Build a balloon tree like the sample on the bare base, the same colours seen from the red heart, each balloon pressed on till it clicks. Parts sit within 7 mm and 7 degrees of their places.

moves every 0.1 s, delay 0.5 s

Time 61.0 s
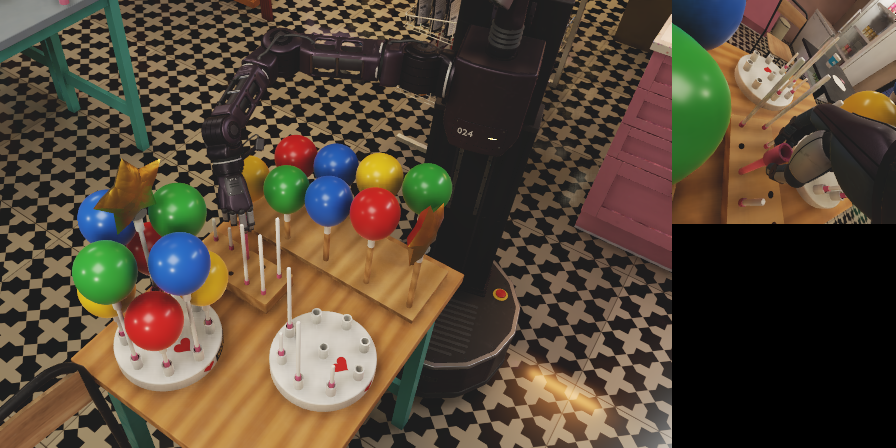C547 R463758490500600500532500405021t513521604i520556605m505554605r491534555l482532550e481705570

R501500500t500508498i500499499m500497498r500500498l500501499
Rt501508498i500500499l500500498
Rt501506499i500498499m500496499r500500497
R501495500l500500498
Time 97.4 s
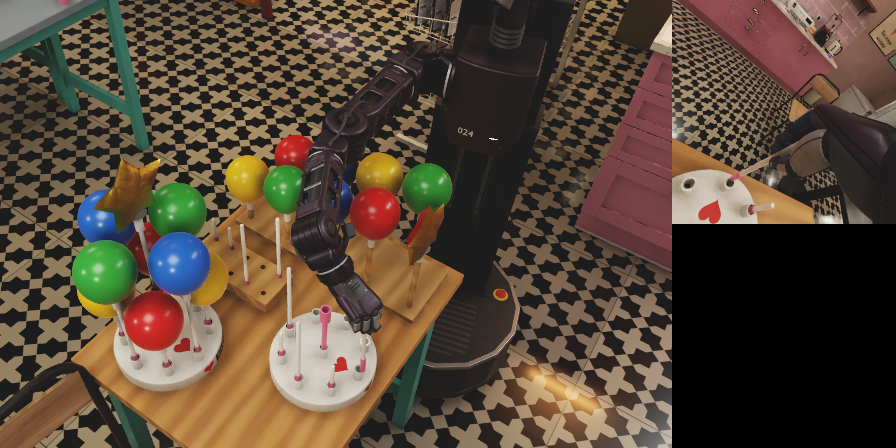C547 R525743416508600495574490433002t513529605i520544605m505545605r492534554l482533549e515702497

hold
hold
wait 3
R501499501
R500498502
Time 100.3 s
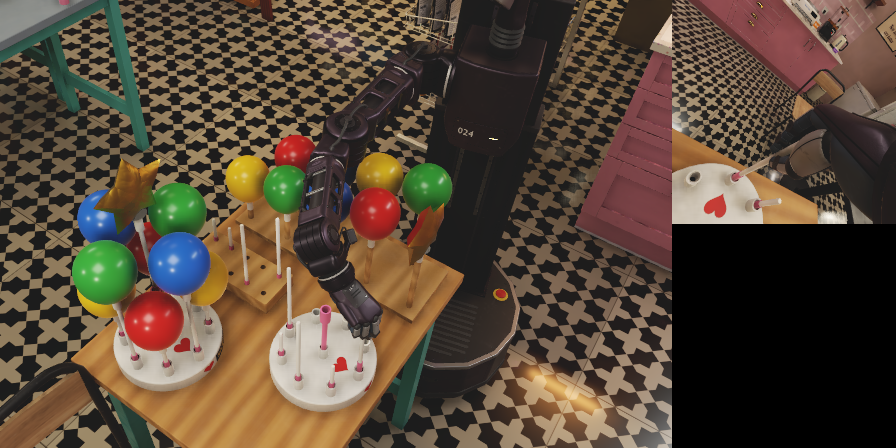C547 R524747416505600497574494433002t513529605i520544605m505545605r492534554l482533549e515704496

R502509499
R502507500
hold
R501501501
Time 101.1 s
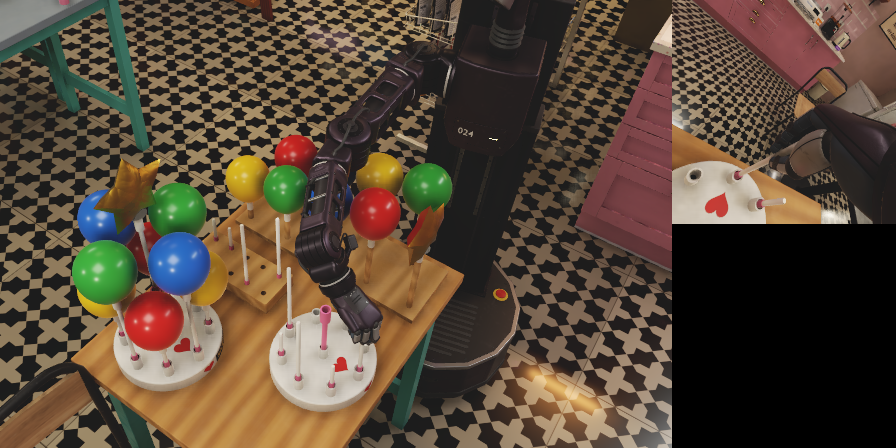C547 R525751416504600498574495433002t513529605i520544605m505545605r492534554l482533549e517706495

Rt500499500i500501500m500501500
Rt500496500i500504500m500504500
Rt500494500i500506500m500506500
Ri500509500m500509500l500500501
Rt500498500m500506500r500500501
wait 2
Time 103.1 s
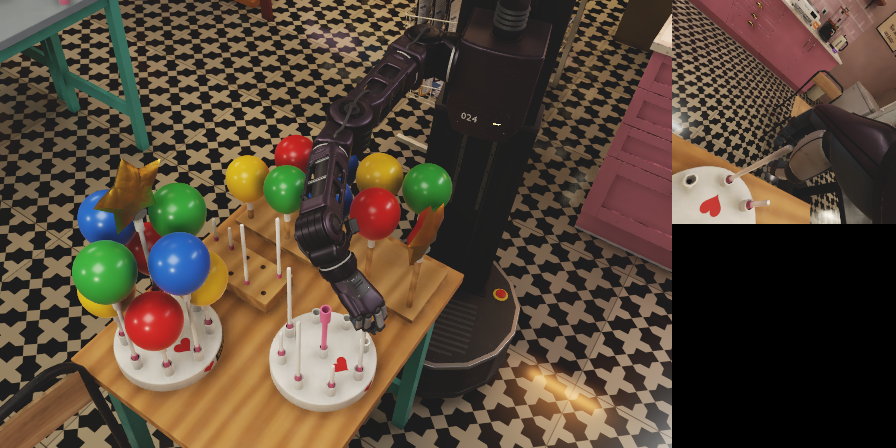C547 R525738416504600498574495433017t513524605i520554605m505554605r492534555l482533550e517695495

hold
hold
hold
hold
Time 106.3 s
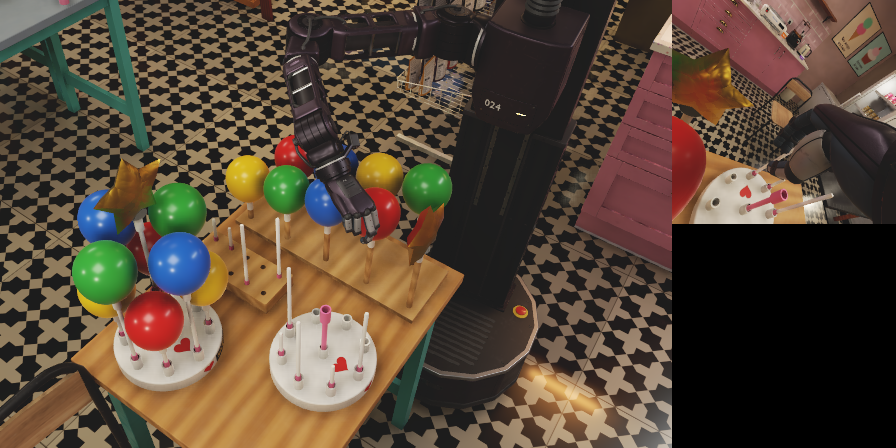C547 R522722453510598481559479422017t513524605i520554605m505554605r492534555l482533550e496679542

hold
hold
hold
hold
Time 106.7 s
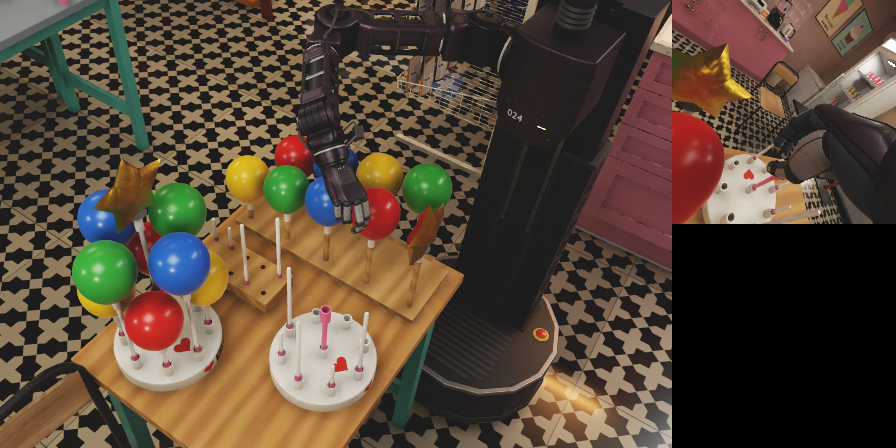C547 R519722458507598480546479414017t513524605i520554605m505554605r492534555l482533550e509679552

hold
R504491508498500500500
R506483520496501499500
R510481535494501499500
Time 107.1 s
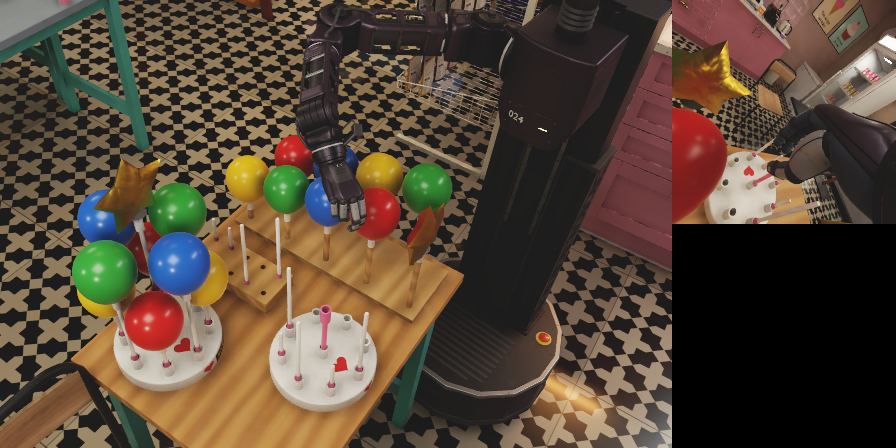C547 R517722460507598479544479413017t513524605i520554605m505554605r492534555l482533550e511679553

R515485545493501499500
R519491548493501498500
R520497546493500498500
R518503537494500499500
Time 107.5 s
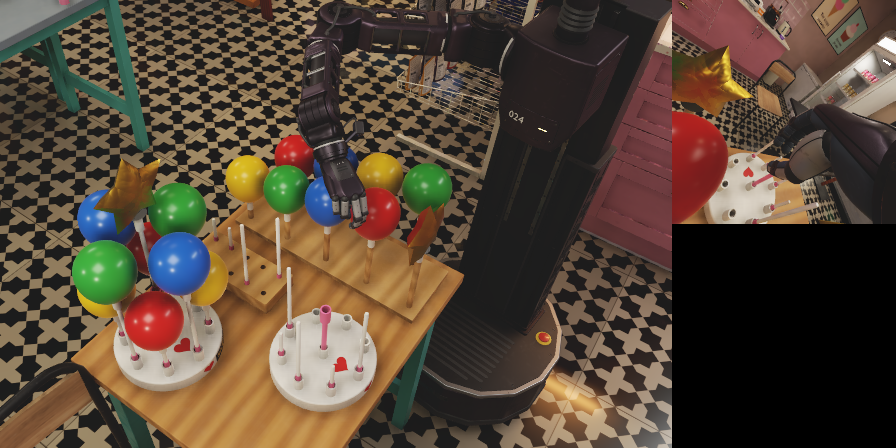C547 R518720461507597478543477413017t513524605i520554605m505554605r492534555l482533550e511679555

R515506527496500499500
R509504514498500499500
hold
hold
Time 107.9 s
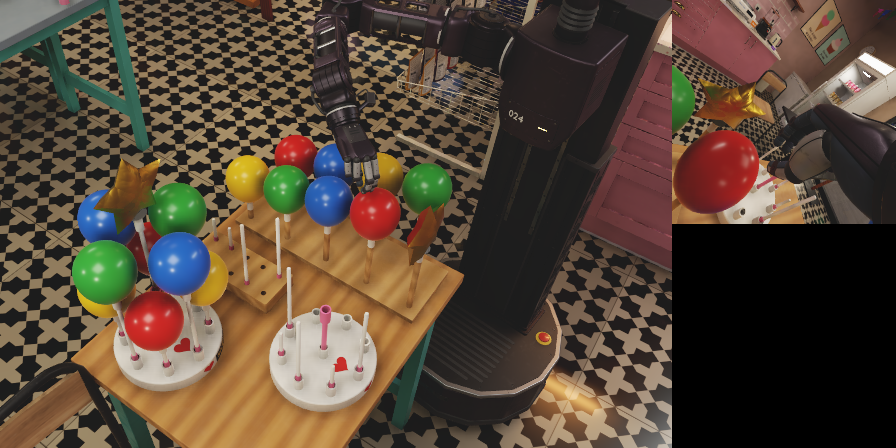C547 R525715479507594468541468415017t513524605i520554605m505554605r492534555l482533550e514680575

hold
hold
R501500499
R501501499
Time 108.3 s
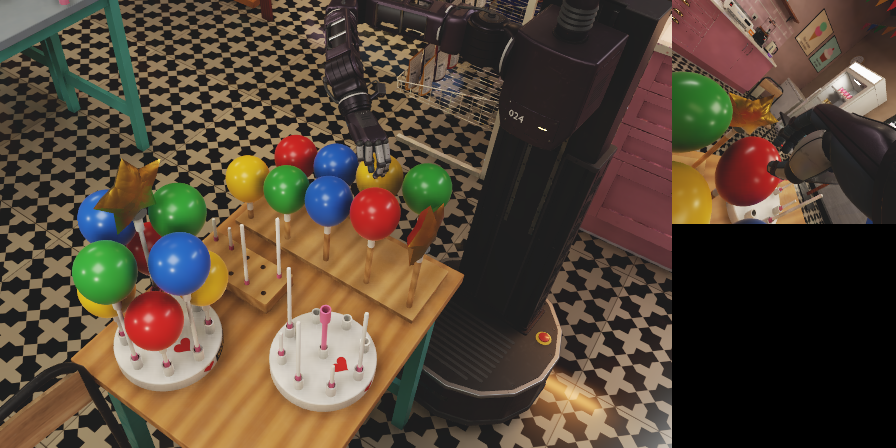C547 R530716488508592463541463417017t513524605i520554605m505554605r492534555l482533550e519682589

hold
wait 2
Rt500499500i500503501m500501500
Rt500486502i500518501m500510501r499500505l501500501
Rt499466498i500537496m500529499r498506523l500500514
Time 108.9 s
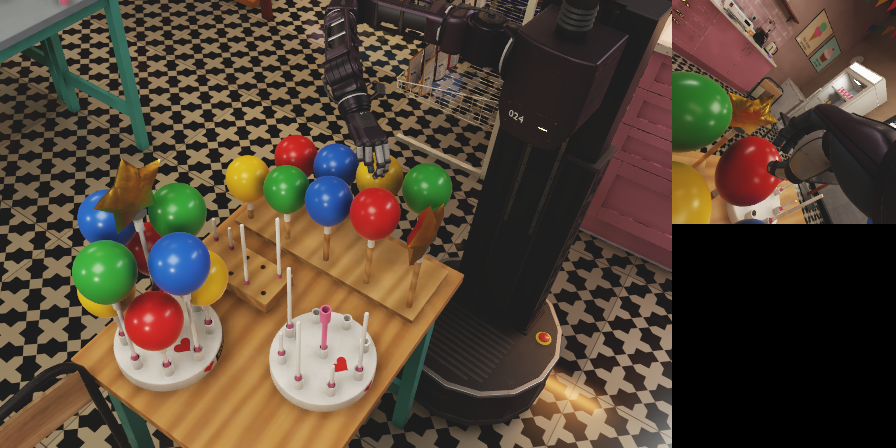C547 R530716488508592463541463417017t513524605i520554605m505554605r492534555l482533550e519682589

Rt499454489i499543489m499546491r496536541l497517533
Rt500459483i497535486m498541487r497569530l493552532
Ri498522487m498529486r499569508l491570506
Rt501489491l493552490
Rr501517491l499525483
Rl501508491
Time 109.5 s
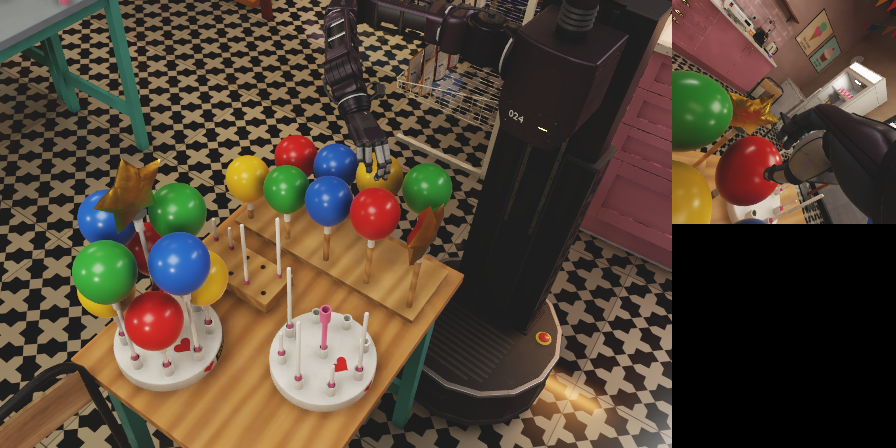C547 R530717488508592463541463417046t512510606i520572606m505565606r491534563l482532554e519682589

R501508496t500504504i499496504m500496504r500497504l503500500
R502521491r500496504l501498502
R503532487m500495504r500495504e493504486
R504536485t500503502i500497502m500497502l500499502
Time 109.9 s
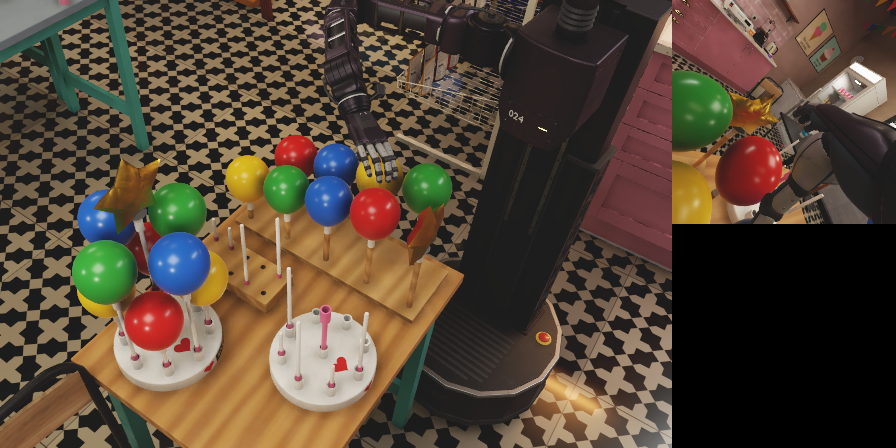C547 R530717488508592463541463417081t512470590i518608591m504609592r489605591l473597579e519682589

R504534486t500509505i500494503m500496501
R505529488t499500500i500498501m500499501
R503519492t500509504i500494503m500496502
R502509496t501527509i500485506m500491503
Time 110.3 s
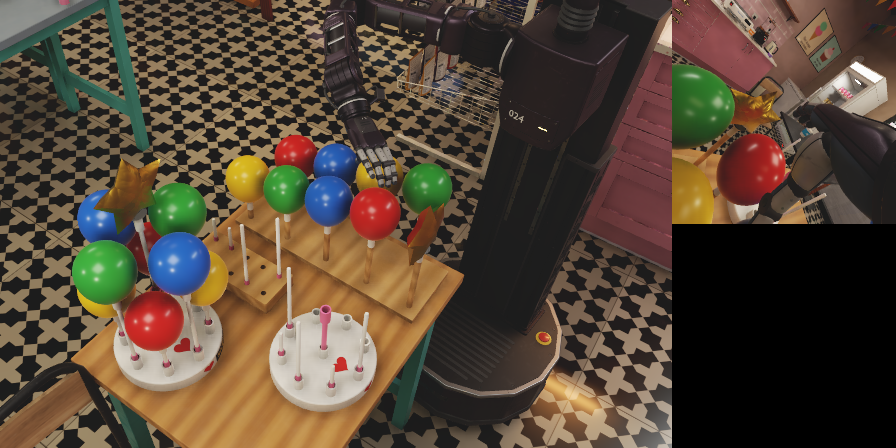C547 R530721487508592463541463417081t513472592i518607593m503607594r489607591l475602573e518683587

Rt500502501i500500501m500499500
Rt500491496i500505498m500504499
Rt501486493i500505498m500507498
Ri500504498m500503499
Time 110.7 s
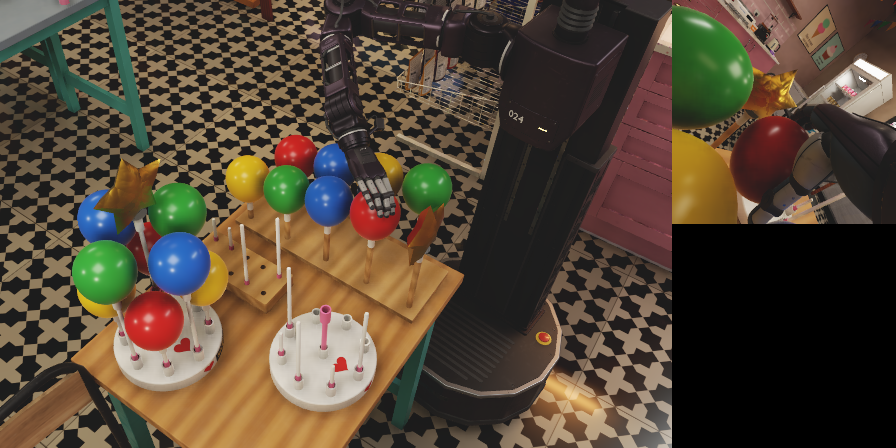C547 R531734481509592463541463417081t513478596i517602596m504603596r489605593l475601575e515686580

Rt500501502i500495504m500495504r500495504l501496504
Rt500504503i500493505m500494504
Ri500491505m500494503r500495503l501496504
Rt500503501i500496502m500494503r500494503l500495504
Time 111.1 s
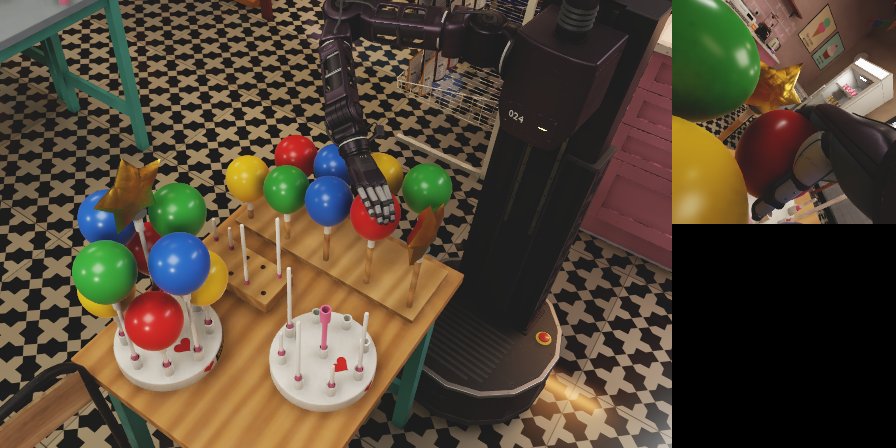C547 R531737480508592463541463417081t512482598i518602596m504601597r489605593l475601575e515687578

Rt500498498m500495503r500495503l500495504
Rm500496503
Rm500496503r500497503l500496503
Rm500495503r500496503l500496503
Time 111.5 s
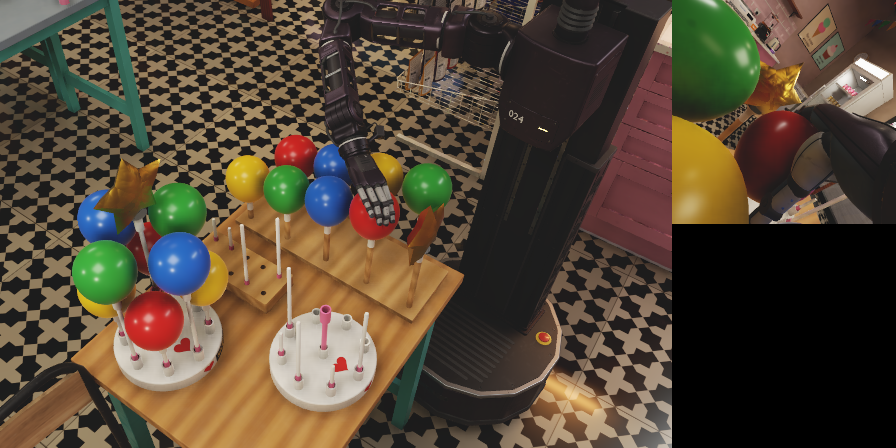C547 R531737480508592463541463417081t513475596i518602597m504602598r489603595l476599577e515687578

Rm500497501r500495503l500495504
Rt500505503i500496502m500498500r500495502l500497502
Rt500509505i500493503m500497500
Rt500512506i500492503m500495500
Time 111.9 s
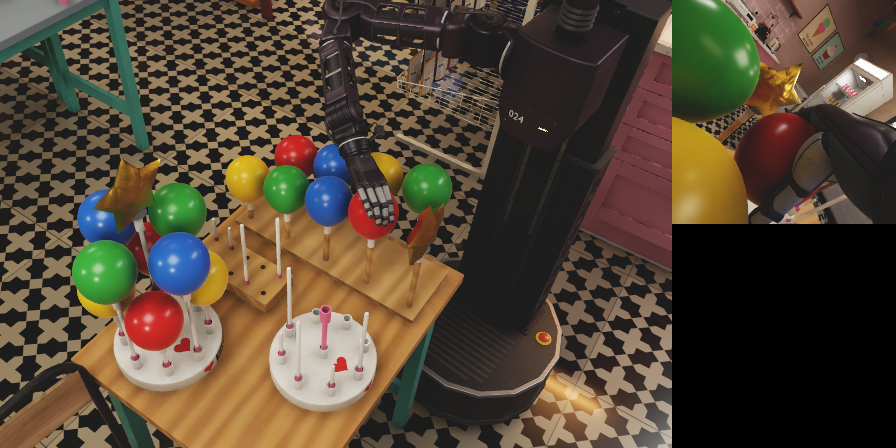C547 R531737480508592463541463417081t513476595i518598599m504594603r489596599l476592583e515687578

Rm500495501r500498500
Rt500507502i499491503m500491502r500497500l500499501
R501501500500500500500t499506502i499490504m500490502r500496500l500498501
Rt498506502i499490504m500490502r500498501
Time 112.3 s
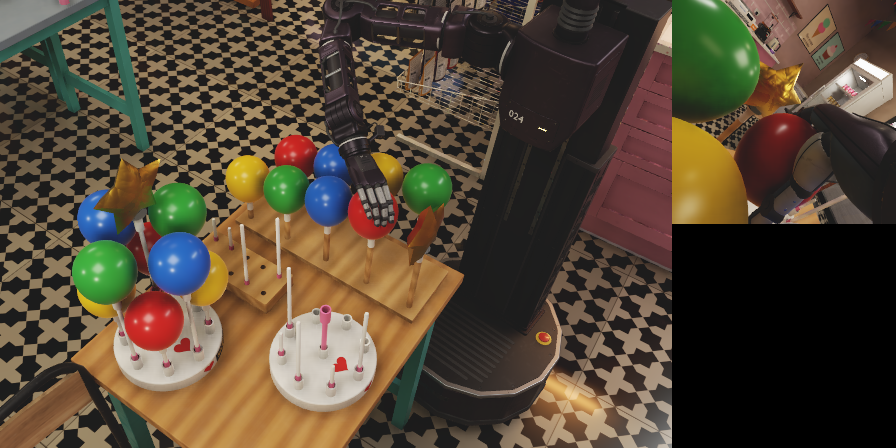C547 R531737480508592463541463417081t513476595i518597600m503593604r489591602l476587586e515687578

Rr500498501
R501495499m501492501
R501486499
R500475499
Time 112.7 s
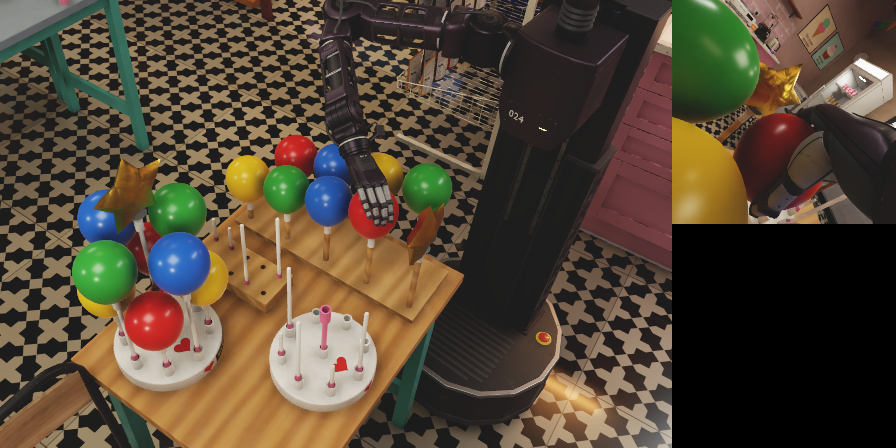C547 R531737480508592463541463417081t514485601i518593601m503590604r489589602l476587586e515687578

R498468498
R489468494
R477472488
R468478480500502500500e495493483
